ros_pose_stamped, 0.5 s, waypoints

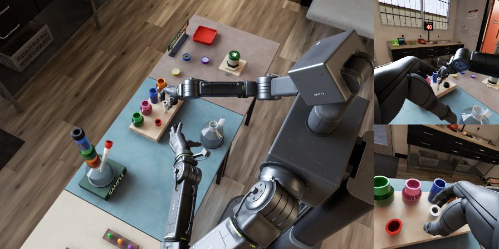R 615 -143 105, 18 31 -93, 87 -50 0, 39, tips 12 14 104, 20 65 105, 5 65 105, -8 34 56, -18 33 50. L 404 18 262, 0 -77 -64, -94 22 -27, 81, tips 13 10 103, 18 -89 104, 3 -90 105, -11 -90 102, -24 -88 86. Base. Camera 121 509 1257, 27 -45 -85, -86 -50 0
right_pose: {position: {x: 0.6153, y: -0.1432, z: 0.1047}, orientation: {x: -0.851, y: -0.492, z: -0.158, w: 0.092}}
right_gripper: {position: 0.0391}
right_thumb: {thumb_x: 0.0124, thumb_y: 0.0136, thumb_z: 0.1044}
right_index: {index_x: 0.0196, index_y: 0.0655, index_z: 0.1052}
right_middle: {middle_x: 0.0054, middle_y: 0.0652, middle_z: 0.1050}
right_ring: {ring_x: -0.0082, ring_y: 0.0338, ring_z: 0.0555}
right_little: {little_x: -0.0178, little_y: 0.0330, little_z: 0.0504}
left_pose: {position: {x: 0.4036, y: 0.0177, z: 0.2619}, orientation: {x: 0.519, y: -0.742, z: 0.348, w: 0.241}}
left_gripper: {position: 0.0806}
left_thumb: {thumb_x: 0.0126, thumb_y: 0.0103, thumb_z: 0.1033}
left_index: {index_x: 0.0177, index_y: -0.0890, index_z: 0.1043}
left_middle: {middle_x: 0.0033, middle_y: -0.0895, middle_z: 0.1053}
left_ring: {ring_x: -0.0105, ring_y: -0.0901, ring_z: 0.1021}
left_little: {little_x: -0.0236, little_y: -0.0879, little_z: 0.0857}
base: {forward: 0.0000, left: 0.0000, turn_left: 0.000}

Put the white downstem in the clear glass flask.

right_pose: {position: {x: 0.6154, y: -0.1433, z: 0.1048}, orientation: {x: -0.851, y: -0.492, z: -0.158, w: 0.092}}
right_gripper: {position: 0.0164}
right_thumb: {thumb_x: 0.0125, thumb_y: 0.0238, thumb_z: 0.1045}
right_index: {index_x: 0.0197, index_y: 0.0563, index_z: 0.1054}
right_middle: {middle_x: 0.0054, middle_y: 0.0573, middle_z: 0.1052}
right_ring: {ring_x: -0.0082, ring_y: 0.0339, ring_z: 0.0547}
right_little: {little_x: -0.0172, little_y: 0.0330, little_z: 0.0505}
left_pose: {position: {x: 0.4037, y: 0.0175, z: 0.2618}, orientation: {x: 0.519, y: -0.742, z: 0.348, w: 0.241}}
base: {forward: 0.0000, left: -0.0003, turn_left: 0.000}
